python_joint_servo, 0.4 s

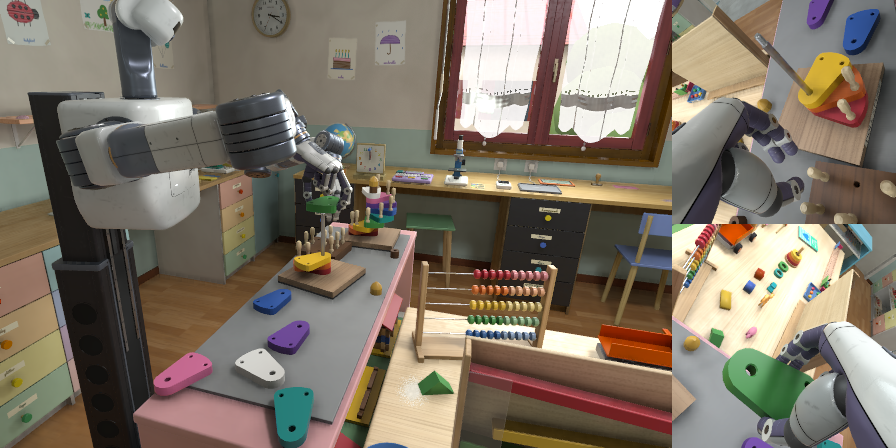R joints 101 24 -88 122 67 -105 106, 460 -45 1072, 0 -4 -100, 97 -23 1, 53, tips 15 13 124, 24 79 125, 6 82 125, -10 43 56, -22 42 51. L joints 35 59 -30 113 92 -79 -37, 461 240 953, 0 0 -100, -26 97 0, 21, tips 15 -28 124, 24 -65 126, 6 -65 125, -10 -40 66, -21 -39 59. Torso joints 695. Base. Camera 513 -939 1322, -3 95 -32, 100 3 1
right.servo_j([1.769, 0.422, -1.529, 2.134, 1.176, -1.837, 1.849])
right.gripper.move(0.053)
right.move_thumb(0.015, 0.013, 0.124)
right.move_index(0.024, 0.079, 0.125)
right.move_middle(0.006, 0.082, 0.125)
right.move_ring(-0.010, 0.043, 0.056)
right.move_little(-0.022, 0.042, 0.051)
left.servo_j([0.618, 1.028, -0.516, 1.964, 1.613, -1.372, -0.651])
left.gripper.move(0.021)
left.move_thumb(0.015, -0.028, 0.124)
left.move_index(0.024, -0.065, 0.126)
left.move_middle(0.006, -0.065, 0.125)
left.move_ring(-0.010, -0.040, 0.066)
left.move_little(-0.021, -0.039, 0.059)
torso.move(0.695)
base.move(0.000, 0.000, 0.000)

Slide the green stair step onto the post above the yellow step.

right.servo_j([1.855, 0.101, -1.659, 1.952, 1.242, -1.746, 2.011])
right.gripper.move(0.038)
right.move_thumb(0.016, 0.034, 0.121)
right.move_index(0.023, 0.069, 0.124)
right.move_middle(0.006, 0.070, 0.123)
left.servo_j([0.618, 1.026, -0.517, 1.965, 1.611, -1.371, -0.649])
left.gripper.move(0.022)
left.move_thumb(0.015, -0.028, 0.125)
left.move_index(0.024, -0.064, 0.126)
torso.move(0.696)
